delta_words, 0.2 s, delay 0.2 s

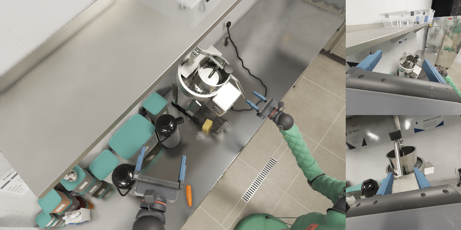R 306 1189 643, -74 -14 65, 66 0 75, 55. L -98 687 194, 16 8 98, 95 27 -18, 110. Camera 1612, -9 90 42, 99 10 0

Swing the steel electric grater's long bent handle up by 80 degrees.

R left 41 up 7 away 25 close 15 L right 12 down 78 away 41 tipnear 5 cw 1 tipleft 1 close 32
